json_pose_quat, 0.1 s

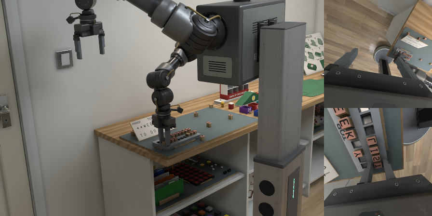R 407 45 47, 0 0 -100, -98 17 0, 30. L 564 290 472, 0 0 -100, 0 -100 0, 110. Base. Camera -715 1408 750, 61 -74 -30, -78 -63 -4
{"right": {"position": [0.407, 0.045, 0.047], "rotation": [0.000, 0.643, -0.766, 0.002], "gripper": 0.030}, "left": {"position": [0.564, 0.290, 0.472], "rotation": [0.000, 1.000, 0.000, -0.001], "gripper": 0.110}, "base": [0.000, 0.000, 0.000]}

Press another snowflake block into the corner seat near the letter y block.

{"right": {"position": [0.407, 0.044, 0.052], "rotation": [-0.001, 0.643, -0.766, 0.001]}, "left": {"position": [0.563, 0.289, 0.472], "rotation": [0.000, 1.000, 0.000, 0.000]}}
